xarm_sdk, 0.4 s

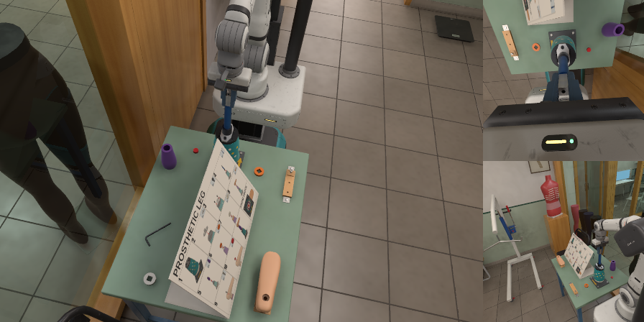R 381 -19 327, 1 0 -100, -1 -100 0, 14. Base. Camera 1109 108 1105, -56 -5 -82, -19 98 6
arm.set_servo_cartesian([380.6, -19.3, 326.8, 179.8, -0.3, -0.8])
arm.set_gripper_position(108)
base.move(0.0, 0.0, 0.0)

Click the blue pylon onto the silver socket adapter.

arm.set_servo_cartesian([380.8, -18.3, 327.2, 179.8, 0.2, -0.8])
arm.set_gripper_position(31)
